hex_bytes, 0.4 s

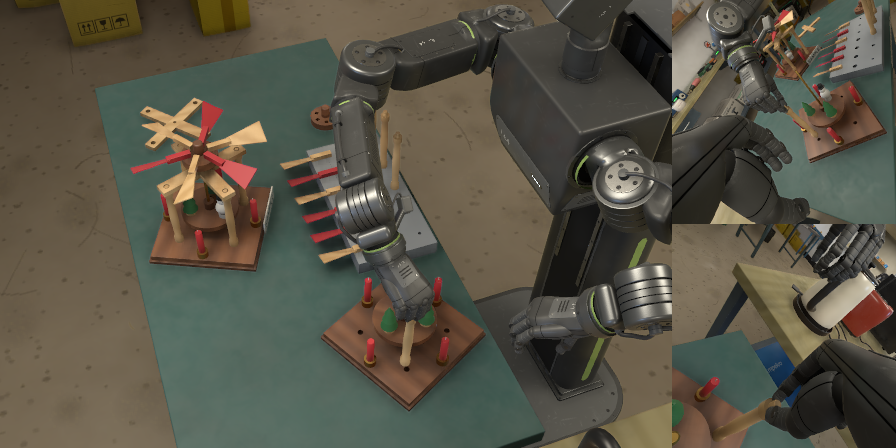R 105 1045 724, 1 100 0, 66 -1 -75, 0, tips 13 29 104, 14 47 106, 6 38 54, -9 35 49, -18 34 44. L 279 969 622, 0 100 0, 90 1 -43, 36, tips 12 -15 104, 18 -63 105, 3 -64 105, -10 -64 102, -23 -66 92. Base. Camera 1233, -1 75 66, 100 1 0

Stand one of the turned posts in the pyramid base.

7FD80B82C7DB811800FE58008008008008008008008008008008008008008008008008008008008008008E0800800800800800800800800800800800800800800800800800800
